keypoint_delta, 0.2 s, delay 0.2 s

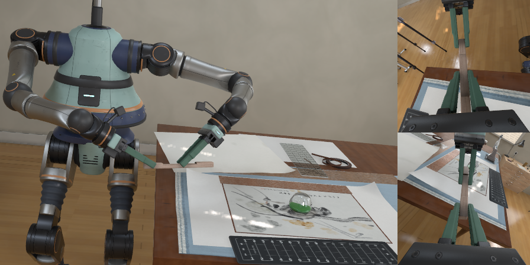R -75 532 1296, 85 50 15, 31 -26 -91, 18. L 17 530 1327, -61 68 -40, -32 25 91, 18. Camera 669, 4 31 95, 99 -12 0

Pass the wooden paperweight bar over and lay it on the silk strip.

R500500500490508529510492471 L500500500505495483494504516
